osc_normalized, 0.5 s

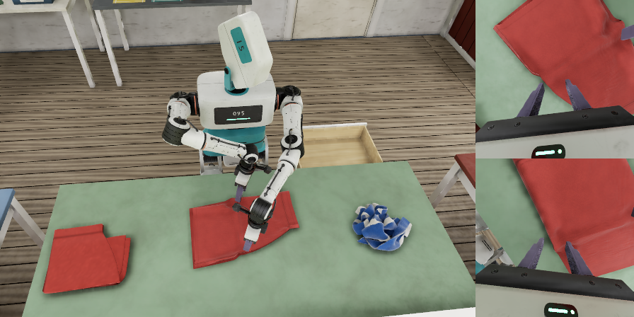R 360 -10 859, 2 -13 -99, 89 -45 7, 56. L 592 -4 860, -7 -12 -99, -92 39 2, 56. Base. Camera 1251 -136 2125, -65 8 -75, 11 99 1

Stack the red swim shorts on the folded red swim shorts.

[-0.036, 0.048, 0.008, -0.060, 0.025, 0.474, 0.07, 0.007, 0.044, 0.003, -0.044, 0.086, 0.514, 0.12, 0.000, 0.000, 0.000]
